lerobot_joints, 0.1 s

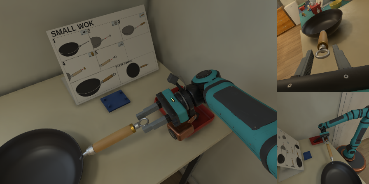R joints 19 -4 121 64 96 68, 553 44 148, 0 94 -34, 98 -7 -17, 46. Camera 247 205 657, 61 -28 -74, -39 -92 3
{"j1.pos": 18.7, "j2.pos": -3.5, "j3.pos": 120.8, "j4.pos": 64.0, "j5.pos": 96.3, "j6.pos": 68.4, "grip.pos": 42}

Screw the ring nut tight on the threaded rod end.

{"j1.pos": 18.6, "j2.pos": -3.6, "j3.pos": 120.9, "j4.pos": 64.0, "j5.pos": 96.0, "j6.pos": 35.4, "grip.pos": 42}
